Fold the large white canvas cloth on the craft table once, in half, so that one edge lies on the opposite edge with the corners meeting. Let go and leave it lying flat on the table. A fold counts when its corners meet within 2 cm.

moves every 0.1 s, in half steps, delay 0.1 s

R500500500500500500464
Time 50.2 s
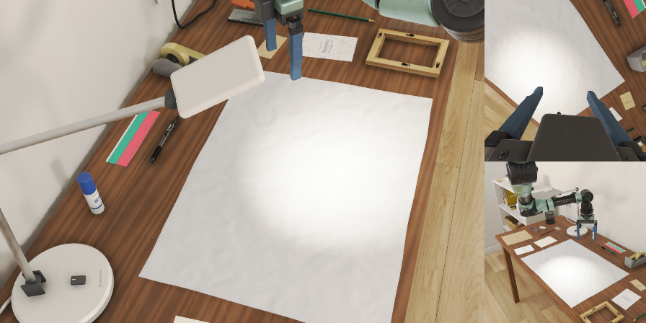C549 R500668457500600500458500591080e557609407

R508510509500510500500
R517526523500522500500
R530544539500530500500
R539558553500534500500
R545566558500534500500
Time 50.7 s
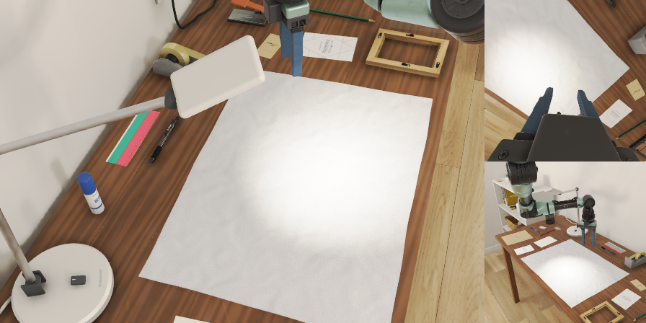C549 R505676463500600500474500597044e557611408

R545568558500534500500
R544566559500534500500e498514527
R545568561500532500500e495512530
R547568559502532501500
R547566559502534501500
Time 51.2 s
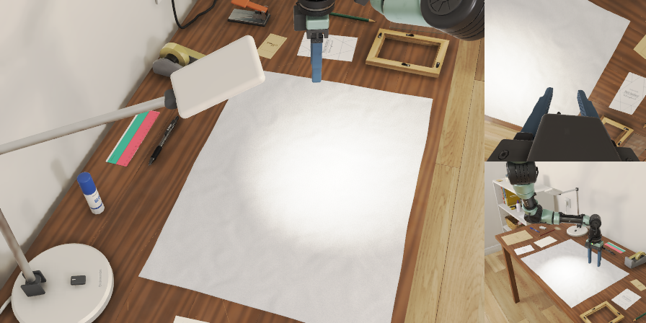C549 R518695480500600500506500600044e557615416

R541558554500534500500
R533548544500532500500
R519532527500524500500
R508512509
hold
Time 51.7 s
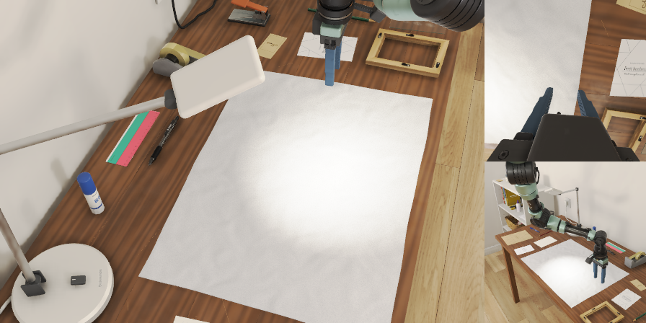C549 R527708491500600499533501594044e557619426

R500498500
hold
R500506500e497504497
R500520500e497518497
R500532500e498532499
R500534500e500536497
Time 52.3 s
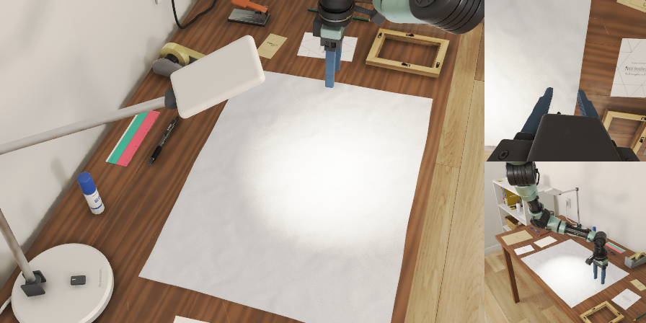C549 R527710491500600500533500594044e556621426

R500526500e500528497
hold
hold
hold
hold
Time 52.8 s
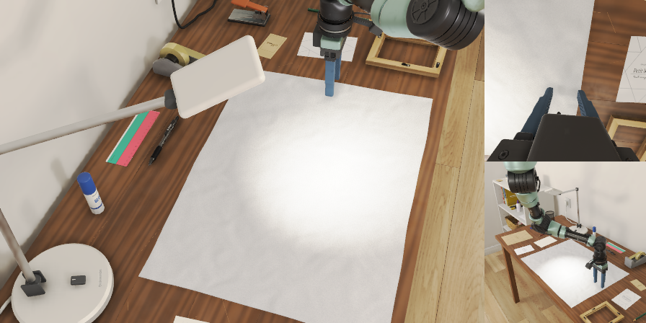C549 R527715491500600500533500594044e556626426

hold
R498504499
R500506497
R500508497
R500508500
R500508500
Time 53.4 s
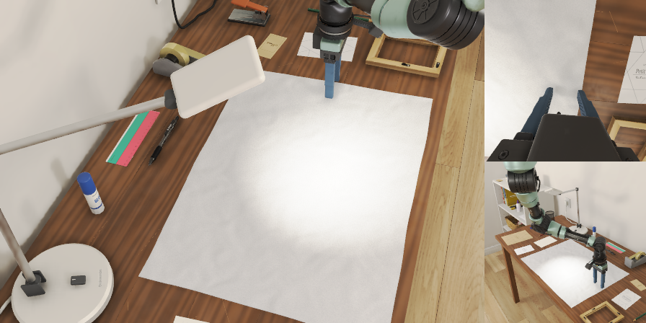C549 R527716490500600500533500594044e556626426

R500508500
R500508500
R500508500
R500508500
R500510500
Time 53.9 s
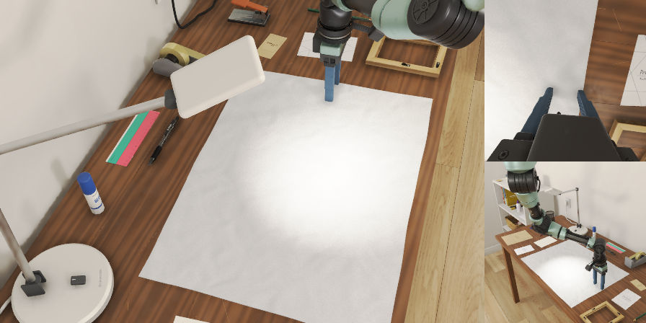C549 R527718490500600500533500594044e557627427

R500512500
R500512500500500500500
hold
hold
R498510499500500500492
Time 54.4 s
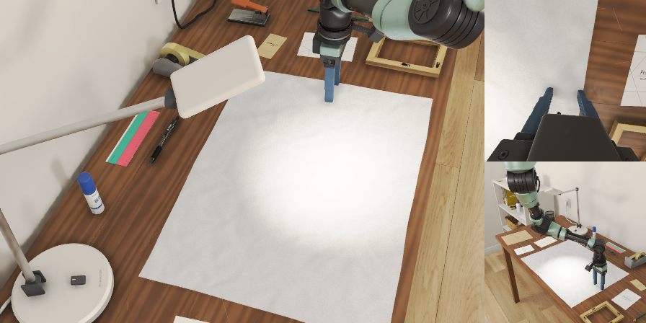C549 R527719491500600500533500594044e557627427

R498510496
R498510493500500500492
R498508490
R498508490499500502494
R496508489
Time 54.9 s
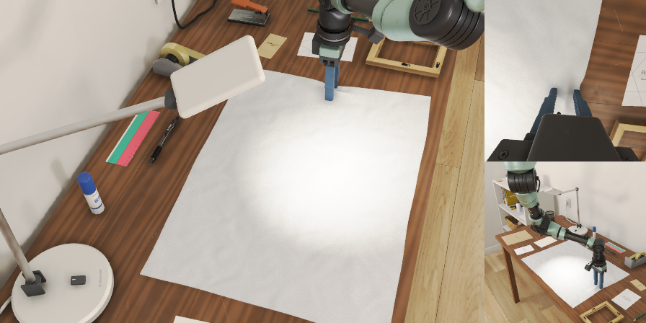C549 R526719490500600501533499594025e557627426

R498510490498500499492
R498508487
R498508487498500499494
R498510487
R498510490499500502496
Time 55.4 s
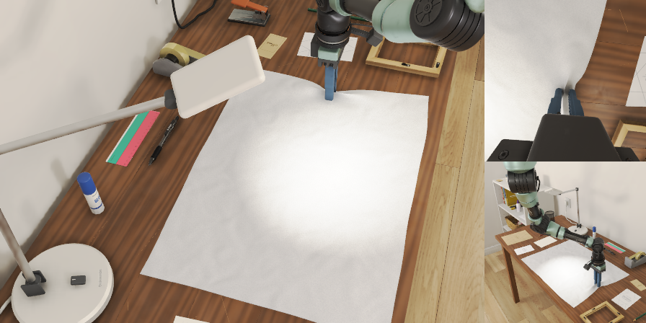C549 R526719488500600501533499594012e557626425

R498510487
R498510487
R496510486
R498508487
hold
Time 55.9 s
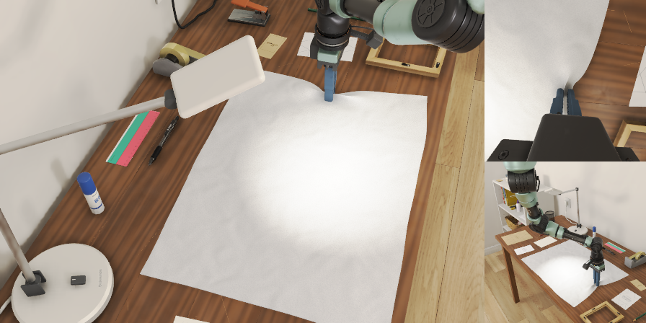C549 R525718486500600501533499594006e557626424

R498508493498500499495
hold
hold
hold
hold
R500486494496498502500
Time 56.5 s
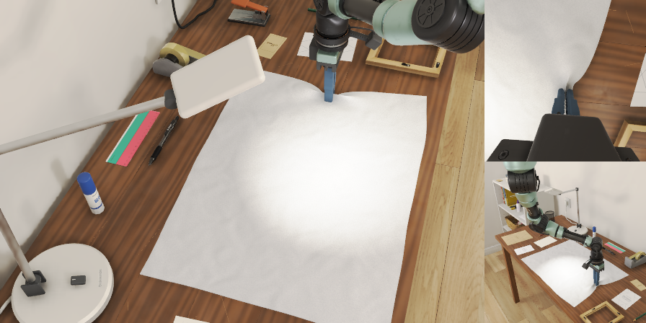C549 R525718486500600501534499594002e557626424

R499462492493498502500
R496438486493500502500
R493422478493500502500
R489414464494500500500e486470458
R484412449494500500500
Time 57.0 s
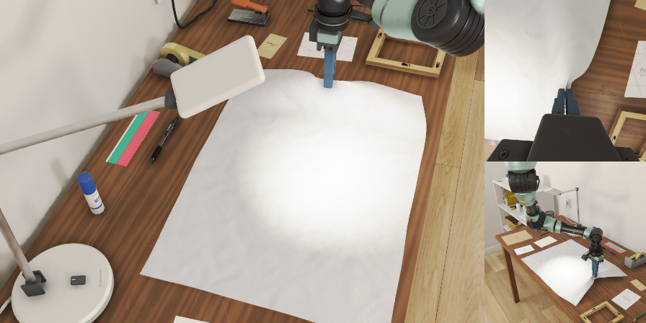C549 R524703482498600496533504594002e556623419

R478418433493500502500
R475428425493500502500
R470442416494500500500
R469454407494500500500
R468468403493500502500
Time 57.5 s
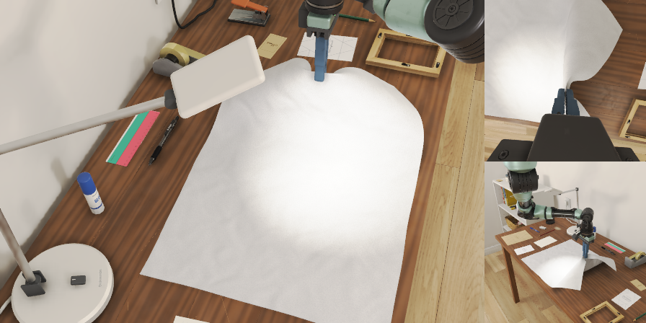C549 R517684461496600491533510594002e555613404

R465484400493500502500e516460451
R464502398493500502500
R466518399493500502500
R468534403493498502500
R468546409493498502500
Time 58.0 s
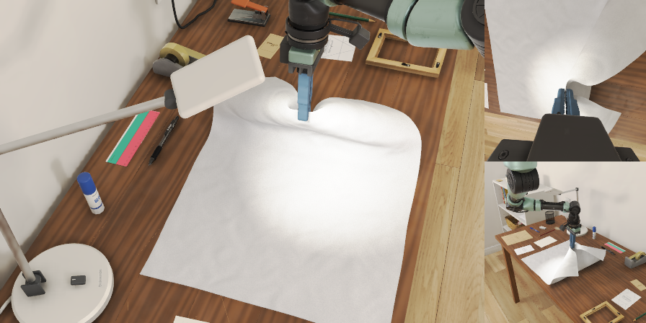C549 R507683434495599485532516593002e561604391

R468554412495500503500
R470558413495502503500
R471562414495500503500
R470562416495500503500e492506509
R470558416495500503500e484506512
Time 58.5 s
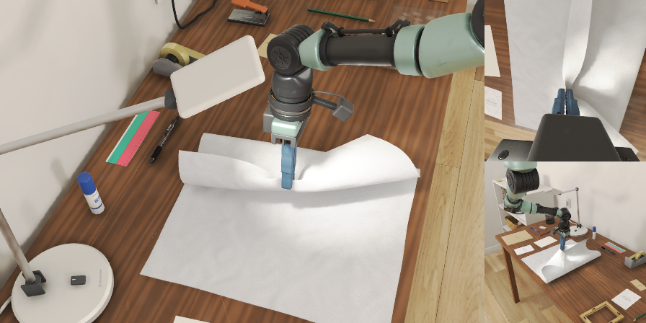C549 R499699409493598480532521593002e564605390

R471554414493500502500
R473544421493500502500
R475534428493500505500
R479524439493500505500
R484514452493500502500
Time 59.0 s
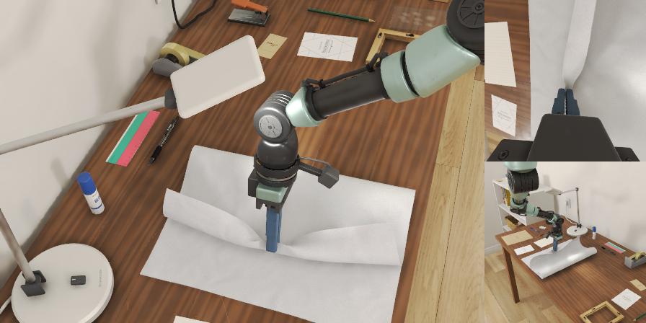C549 R491712388491596475531526591002e559607395

R488506468493500502500
R492504482495500503500
R498502490
hold
hold
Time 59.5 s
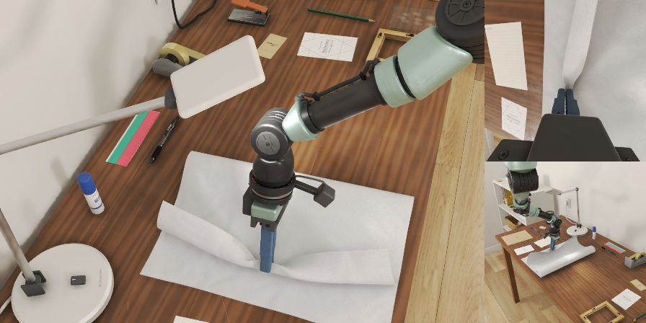C549 R489713381490595471531531590002e556608398

hold
R500500500498500499500
hold
hold
hold
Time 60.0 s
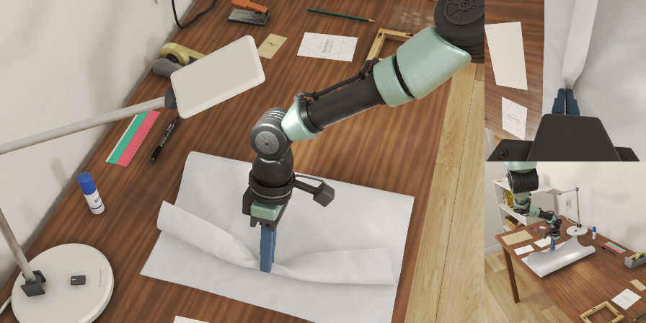C549 R489713381490595471531531590002e556608398

R500500500500500500528
hold
hold
hold
hold
R498494496
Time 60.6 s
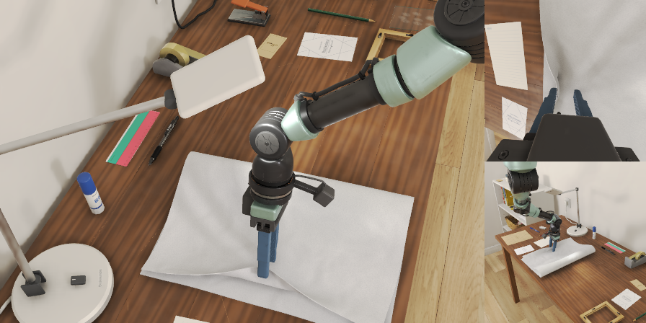C549 R489713381490595471531531590030e556608398

R495484488
R494474482
R494466482500500500540
R502468494503486503540e507482480
R514476512507466504540
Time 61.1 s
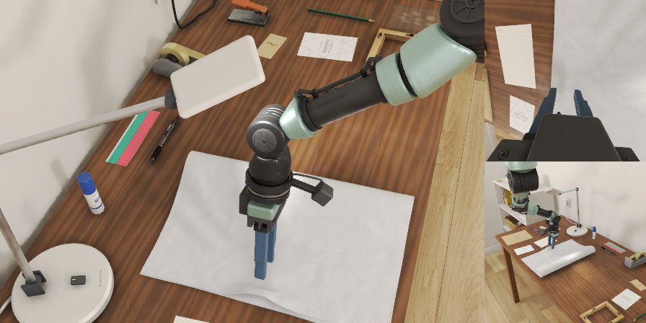C549 R488708378490595471531531590039e557606395

R530482529509452505527
R547486546510448504500
R556488551510450504500
R559490551510450506500e550514485
R560494552512450505500
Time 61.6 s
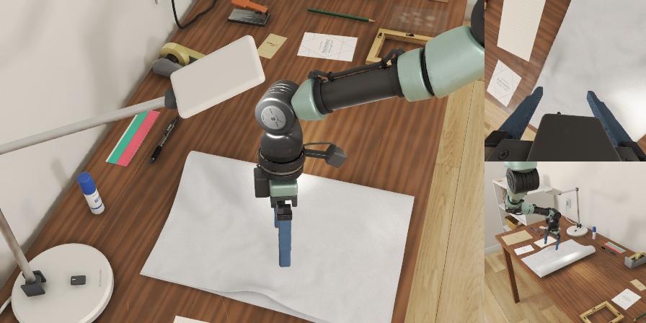C549 R497703387497597476490524597080e565606391

R562498551510450504500
R560500550510450504500
R559500551512448505500
R559500551512448505500e560526510
R559502551510450504500e560524513
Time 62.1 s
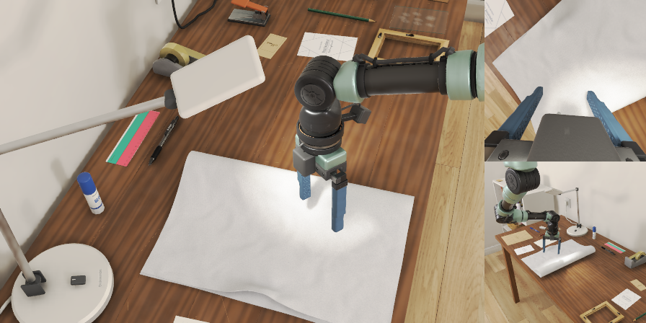C549 R514702401501599486445512582080e582613390

R559504551510450504500e562526520
R559506551510450504500
R552506547510450504500
R540508540510450504500
R524506524507464504500
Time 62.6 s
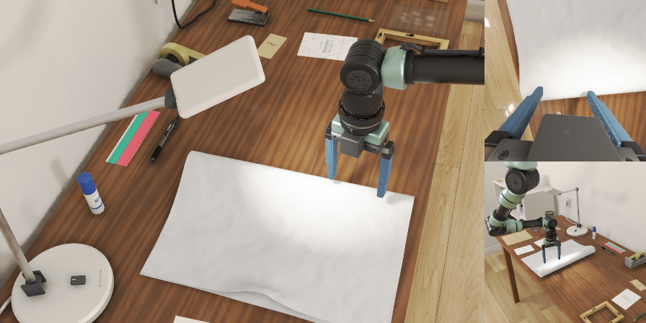C549 R530702415501600496412503548080e599620396

R511502509504484501500
hold
hold
R498504499
R500526500
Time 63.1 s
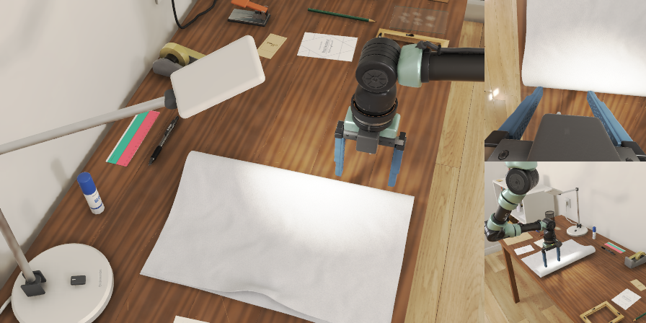C549 R533703418500600500405500532080e604622399

R502548501
R503556505
R503554508
R502542507
R500526503
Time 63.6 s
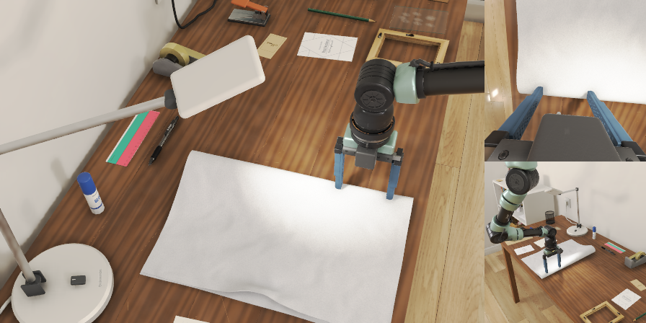C549 R534715419500600500405500532080e602625402

R500512500
R500504500
hold
R499498502
R490474505
R475446507
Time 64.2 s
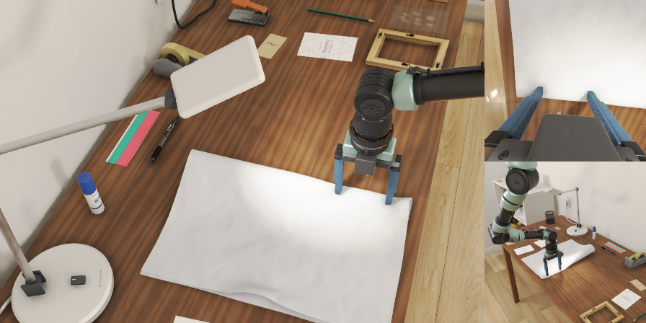C549 R534718419500600500405500532080e601626403

R451436513
R431440522
R415452527e426512515
R410464528e416506517
R406474529499500502500e409500519
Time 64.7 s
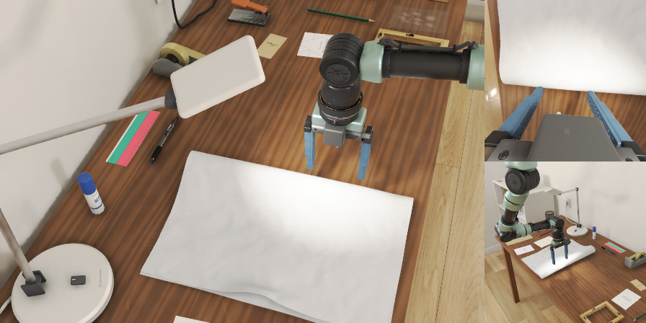C549 R519703424500600500405500532080e590627405

R403484530e404490520
R402492531e399478518
R402500531e397468521
R401512528
R405526527
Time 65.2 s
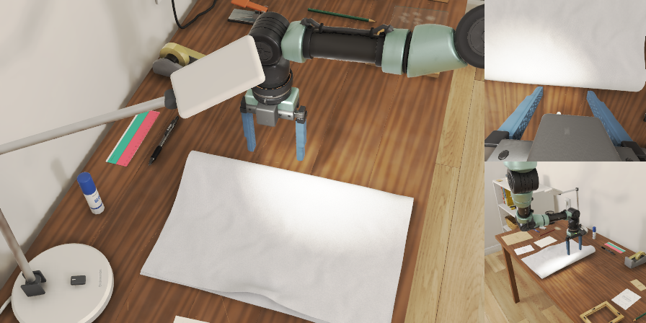C549 R493699433501600500405501532080e563623410

R425544522
R447558515
R472560508
R492556503
R499544502
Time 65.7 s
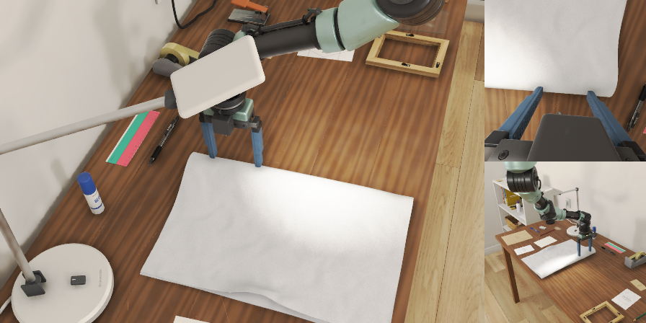C549 R476712439501600500405501532080e542615427

R499528502
R498512499
hold
hold
hold
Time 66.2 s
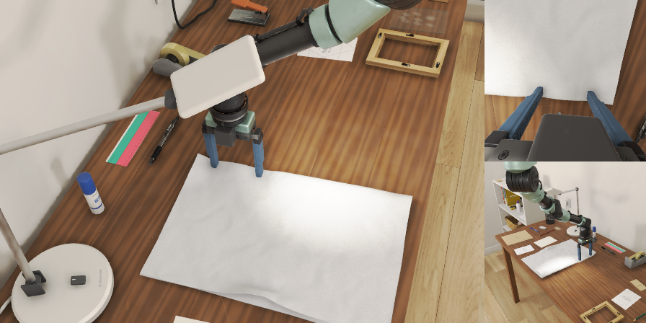C549 R476718439500600500405500532080e539614433

R500474500
R500442500
R508420499e535508429
R518408500
R527406500
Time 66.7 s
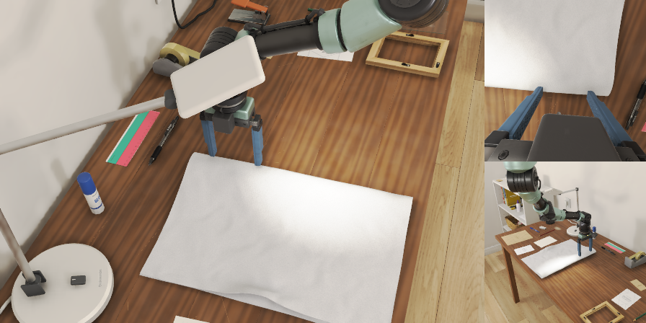C549 R476707439499600500405499532080e545616422

R533416502
R530440502
R523464501
R511484502
hold
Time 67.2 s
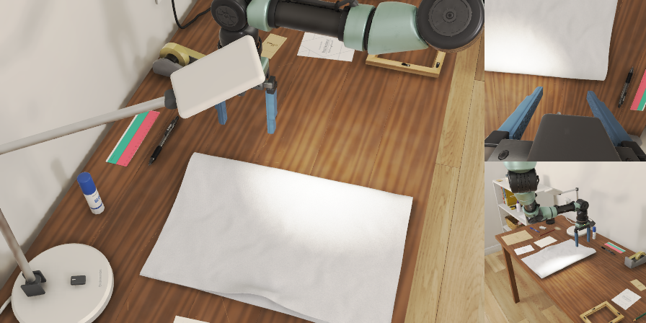C549 R483688440499600500405499532080e554618412

R500500500
hold
hold
hold
hold
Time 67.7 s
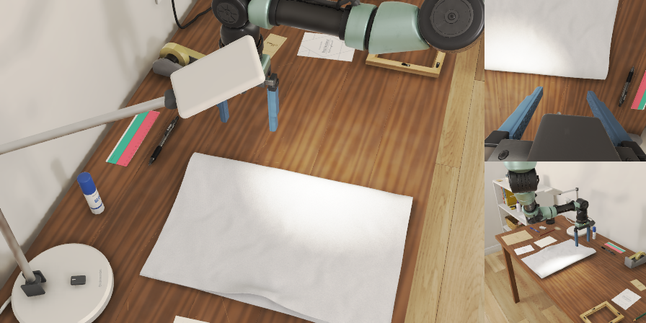C549 R484688440500600500405500532080e554618412

hold
hold
hold
hold
hold
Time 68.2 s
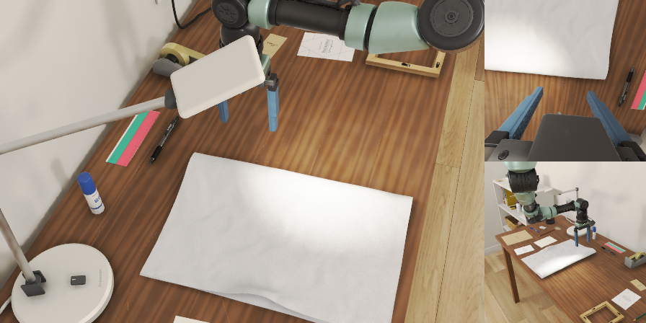C549 R484688440500600500405500532080e554618412

done
